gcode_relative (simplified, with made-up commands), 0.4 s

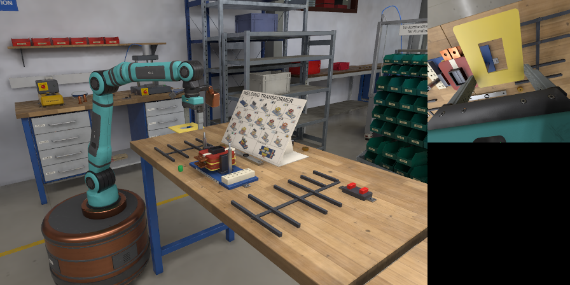R 639 -407 173, 0 1 -100, -49 87 1, 104. Base. Camera 654 -1663 495, 5 95 -31, 100 -7 -3

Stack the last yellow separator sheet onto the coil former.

G91 G1 X79.0 Y-60.3 Z-9.3 A0.0 B0.0 C0.0 S93.4
